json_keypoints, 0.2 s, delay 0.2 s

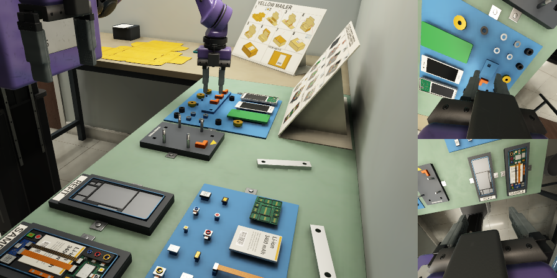R 380 -272 259, 0 0 -100, 0 -100 0, 94. L 461 235 76, 1 -1 -100, -97 -26 0, 35. Base. Camera 767 -700 411, -28 84 -46, 94 34 4
{"right": {"points": [380.5, -271.9, 379.5, 380.6, -214.7, 259.6, 380.4, -328.7, 259.4]}, "left": {"points": [460.2, 236.9, 195.6, 434.6, 228.3, 75.5, 487.7, 242.4, 75.7]}, "base": [0.0, 0.0, 0.000]}

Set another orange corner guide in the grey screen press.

{"right": {"points": [380.5, -272.2, 379.4, 380.6, -215.2, 259.4, 380.4, -329.2, 259.4]}, "left": {"points": [448.3, 284.3, 167.9, 421.3, 283.7, 47.9, 476.3, 283.8, 48.0]}, "base": [-0.1, 0.0, 0.000]}
